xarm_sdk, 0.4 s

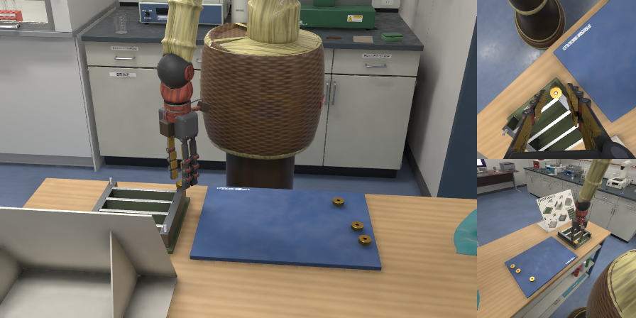R -72 -504 86, 0 0 -100, 90 -43 0, 46. Base. Camera 407 -1542 749, -27 84 -48, 95 30 0
arm.set_servo_cartesian([-72.1, -504.4, 85.8, 179.9, -0.1, 64.4])
arm.set_gripper_position(297)
base.move(0.0, 0.0, 0.0)

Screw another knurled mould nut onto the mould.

arm.set_servo_cartesian([-47.0, -498.3, 98.1, 179.8, -0.2, 88.3])
base.move(0.0, -0.1, 0.0)
